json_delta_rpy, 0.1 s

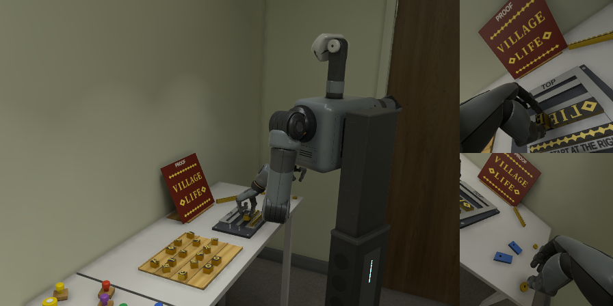R 458 -313 926, 2 0 -100, 92 40 2, 16, tips 17 31 124, 25 63 125, 6 63 125, -13 41 67. L 401 88 857, -7 -4 -100, -78 -62 8, 10, tips 16 -27 123, 25 -64 125, 6 -45 64, -14 -43 57. Base. Camera -853 1256 1613, 73 -62 -27, -64 -77 2

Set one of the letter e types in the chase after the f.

{"left": {"position": {"x": 0.1, "y": -1.2, "z": -2.1}, "grip": 0.00}}
